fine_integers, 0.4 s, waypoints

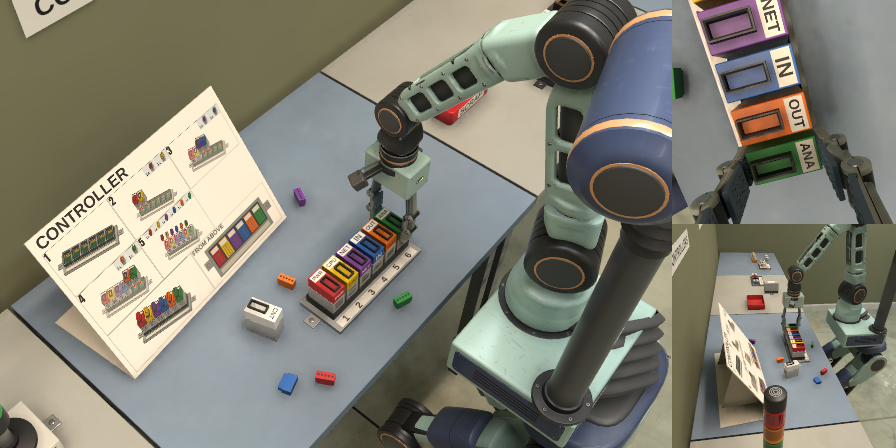R 334 13 72, 1 0 -100, 100 0 1, 57. Base. Camera -149 742 1167, 40 -47 -79, -76 -65 0
33447,1277,7224,22225,22144,62,5671,0,0,0

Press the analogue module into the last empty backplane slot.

33499,1207,7327,22223,22139,49,6990,6,-2,0
